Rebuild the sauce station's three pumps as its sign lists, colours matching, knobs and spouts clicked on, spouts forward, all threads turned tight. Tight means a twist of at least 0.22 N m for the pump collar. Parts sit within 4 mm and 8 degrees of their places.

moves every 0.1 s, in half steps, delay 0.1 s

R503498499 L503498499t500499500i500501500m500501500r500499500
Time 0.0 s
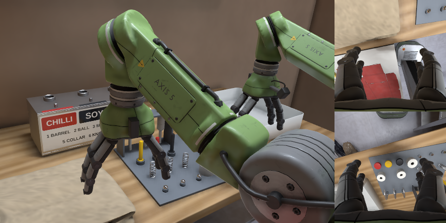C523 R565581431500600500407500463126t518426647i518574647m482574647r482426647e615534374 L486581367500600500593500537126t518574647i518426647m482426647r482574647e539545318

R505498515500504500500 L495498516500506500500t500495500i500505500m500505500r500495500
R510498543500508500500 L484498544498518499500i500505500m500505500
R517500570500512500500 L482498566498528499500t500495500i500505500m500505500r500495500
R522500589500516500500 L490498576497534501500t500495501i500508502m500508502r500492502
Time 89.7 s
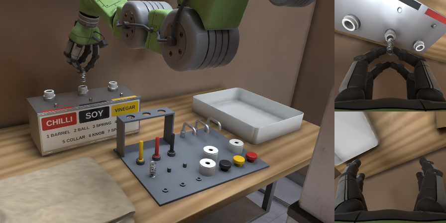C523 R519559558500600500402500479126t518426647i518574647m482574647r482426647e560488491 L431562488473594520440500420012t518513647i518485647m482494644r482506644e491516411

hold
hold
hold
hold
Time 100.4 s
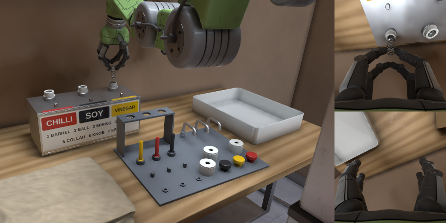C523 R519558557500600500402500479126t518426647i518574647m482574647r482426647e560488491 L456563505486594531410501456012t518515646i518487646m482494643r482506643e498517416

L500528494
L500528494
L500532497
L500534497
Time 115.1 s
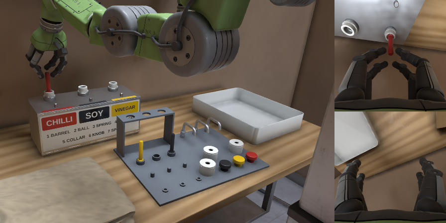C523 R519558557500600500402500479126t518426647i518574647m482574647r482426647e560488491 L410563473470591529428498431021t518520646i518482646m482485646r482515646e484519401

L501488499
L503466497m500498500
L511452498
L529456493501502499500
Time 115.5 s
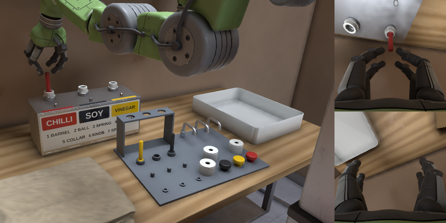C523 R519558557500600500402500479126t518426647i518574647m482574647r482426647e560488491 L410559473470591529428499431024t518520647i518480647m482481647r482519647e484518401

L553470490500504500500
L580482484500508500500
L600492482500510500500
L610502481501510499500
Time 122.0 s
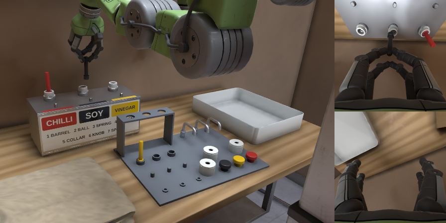C523 R519558558500600500402500479126t518426647i518574647m482574647r482426647e560488491 L435553488476591535418500443006t518509646i518487646m482494645r482505645e495515404

L494516503503498503500
hold
hold
hold
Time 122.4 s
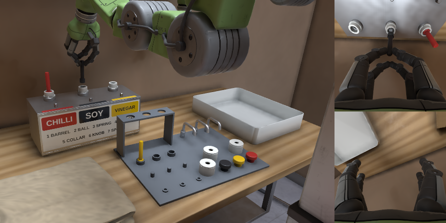C523 R519558557500600500402500479126t518426647i518574647m482574647r482426647e560488491 L432556489475590535419500442006t518509646i518487646m482494645r482505645e493516405

hold
hold
L500500500
hold
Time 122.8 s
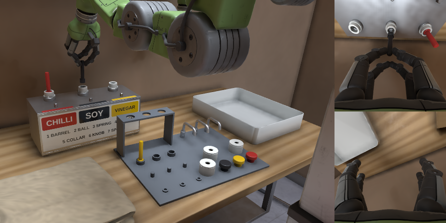C523 R519558557500600500402500479126t518426647i518574647m482574647r482426647e560488491 L433556489474590536419500442006t518509646i518487646m482494645r482505645e493516405

hold
L503498497
hold
L501500499
L502508496499500499500
L500516494497500497500
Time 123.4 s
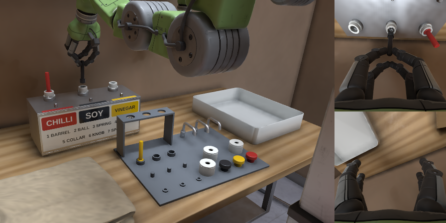C523 R519558557500600500402500479126t518426647i518574647m482574647r482426647e560488491 L433557489475590536419500442006t518509646i518487646m482494645r482505645e493516405

L500520494
L500518497
L502520496
L503518497
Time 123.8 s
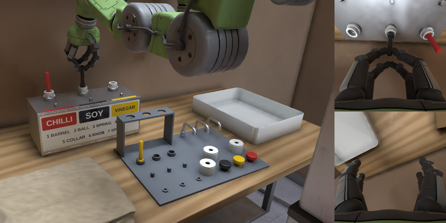C523 R519558557500600500402500479126t518426647i518574647m482574647r482426647e560488491 L432561489476591534419500442006t518509646i518487646m482494645r482505645e493517405

L503514497
L501504499
hold
hold
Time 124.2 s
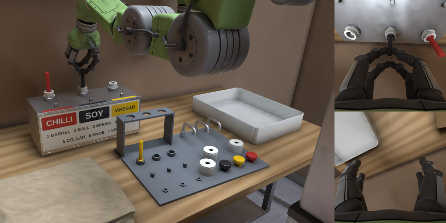C523 R519558557500600500402500479126t518426647i518574647m482574647r482426647e560488491 L433563489476591535419500442006t518509646i518487646m482494645r482505645e493518405

L500498497t500491496i500515494m500512494r500488494
Lt500499500i500502500m500501500r500499500
Lt500501500i500499500m500499500r500501500
Lt500501500i500498500m500499500r500501500
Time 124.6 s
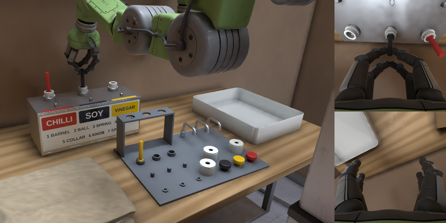C523 R519558557500600500402500479126t518426647i518574647m482574647r482426647e560488491 L432563489476591534419500442008t518511647i518487647m482493646r482506646e493518405

Lt500502499i500498499m500498499r500502499
L501498499t500502499i500498499m500498499r500502499
Lt500508499i500493499m500490500r500510500
Lt500507500i500493500m500489501r500511501
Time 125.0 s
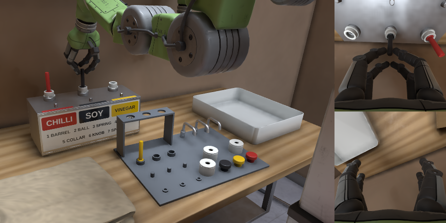C523 R519558557500600500402500479126t518426647i518574647m482574647r482426647e560488491 L432563489476591534419500442013t518513646i518484646m482491645r482508645e493518405

Li500496500r500510501
Li500500501m500495501
L502498496
L502496496
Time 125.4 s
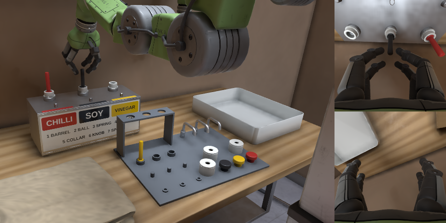C523 R519558557500600500402500479126t518426647i518574647m482574647r482426647e560488491 L432563489476591534419500442024t518519646i518479647m482481646r482519646e493518405

L502496496
hold
hold
hold
L503476497
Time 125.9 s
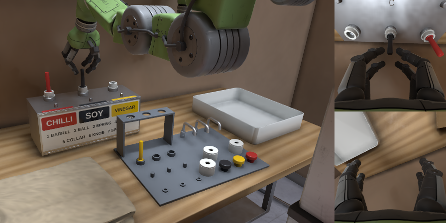C523 R519558557500600500402500479126t518426647i518574647m482574647r482426647e560488491 L432563489476591534419500442023t518519646i518480647m482481646r482519646e493518405

L504454496
L512452489
L524468479
L543486461500502500500
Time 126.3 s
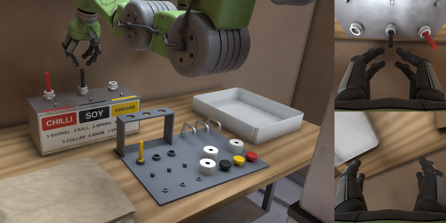C523 R519558557500600500402500479126t518426647i518574647m482574647r482426647e560488491 L433556488476591535419500442023t518519646i518480647m482481646r482519646e493516404

L559502446
L571518436500502500500
L574526433500502500500
L576534432500504500500
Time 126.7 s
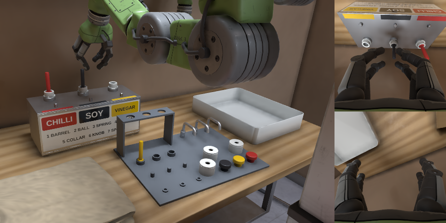C523 R519558557500600500402500479126t518426647i518574647m482574647r482426647e560488491 L446557477475590535418500443023t518519646i518480647m482481646r482519646e502520394

L576540434
L576546434499504499500
L574550436
L571552436
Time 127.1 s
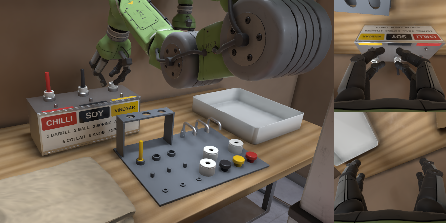C523 R519558557500600500402500479126t518426647i518574647m482574647r482426647e560488491 L460563465476590536417500445023t518519646i518480647m482481646r482519646e514526378

L570554437500502500500
L568558438500504500500
L565562441
L561564445500502500500
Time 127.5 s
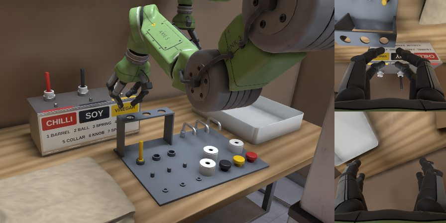C523 R519558557500600500402500479126t518426647i518574647m482574647r482426647e560488491 L476576451476590537416500446023t518519646i518480647m482481646r482519646e524530361

L556568452500502500500
L540562464
L524550479500502500500
L510530491
